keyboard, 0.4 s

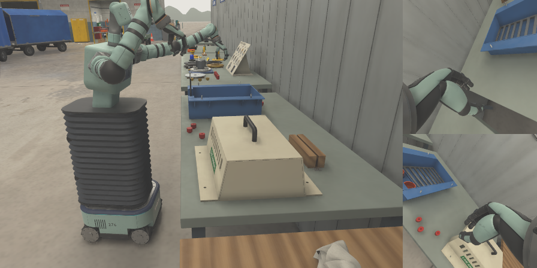R -98 124 1214, 0 100 -1, 98 0 21, 17, tips 13 24 105, 17 54 105, 3 54 106. L 132 252 2051, -9 100 4, -89 -10 45, 42, tips 13 -12 104, 18 -66 105, 3 -66 105. Base. Camera 507, -1 37 93, 100 2 0

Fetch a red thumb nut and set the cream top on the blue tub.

L> x1 B 57 10 -12.6
